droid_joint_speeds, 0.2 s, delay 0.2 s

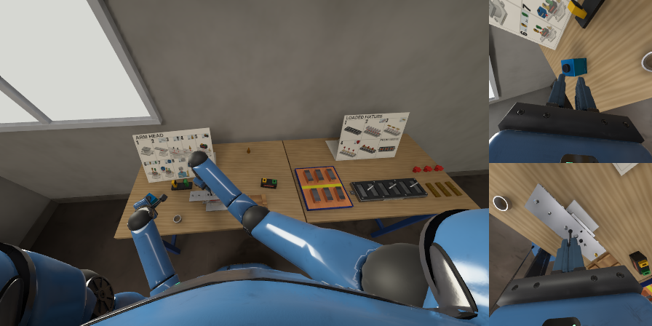R joints -40 36 65 0 -101 166, 506 146 163, 0 -1 -100, 81 -58 0, 4. L joints 30 -13 115 -1 -57 92, 450 431 143, 61 36 -71, -59 -38 -71, 22. Torso joints 831. Base. Camera 104 -5 888, 60 -4 -80, -7 -100 0

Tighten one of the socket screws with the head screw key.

[-0.01, 0.00, 0.01, -0.04, 0.02, -2.04, 1.00, 0.01, 0.02, -0.03, 0.01, 0.00, -0.01, 0.76, 0.001, 0.000, 0.000, 0.00]
